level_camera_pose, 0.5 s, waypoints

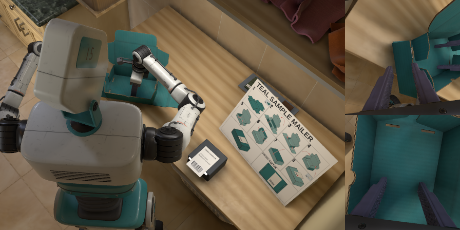R -143 1414 940, -17 98 3, 17 0 99, 63. L -355 1365 979, 66 75 6, 75 -65 -13, 38. Base. Camera 1430, 2 87 49, 100 -2 0
R464853485483598503517500599063 L411841495566575506575435487038 B500500500

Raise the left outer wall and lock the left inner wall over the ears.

R464855485483598503517500599064 L431836491566575506575436487038
